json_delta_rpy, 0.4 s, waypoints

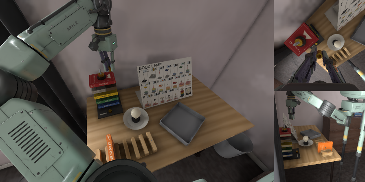R 706 -56 345, 1 0 -100, -67 -74 -1, 16. Base. Head -20 44. Camera 233 -27 622, 68 -24 -70, -33 -94 0

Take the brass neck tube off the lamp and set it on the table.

{"arm": {"position": {"x": -125.1, "y": -90.6, "z": -70.5}, "rotation": {"roll": -0.5, "pitch": 0.2, "yaw": -23.8}, "grip": 0.10}, "base": {"forward": -0.1, "left": 0.1, "turn_left": 0.0}, "head": {"pan": 0.0, "tilt": -0.1}}
